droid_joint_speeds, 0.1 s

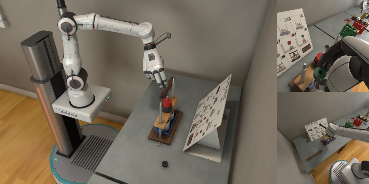R joints -23 -2 106 -64 79 92, 598 80 255, 29 11 -95, 32 -95 -1, 29, tips 21 42 176, 34 93 178, 9 91 176, -14 60 79, -31 59 72. Torso joints 417. Base. Camera 914 -966 1055, -32 71 -62, 92 38 -4

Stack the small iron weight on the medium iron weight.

[0.48, 0.14, -0.32, 0.10, -0.03, -0.33, 0.90, 0.010, -0.006, 0.002, 0.000, -0.014, -0.003, 0.000, 0.000, 0.000, 0.000, 0.000, 0.000, 0.000, 0.000, 0.000, 0.000, 0.000, 0.000, 0.00]
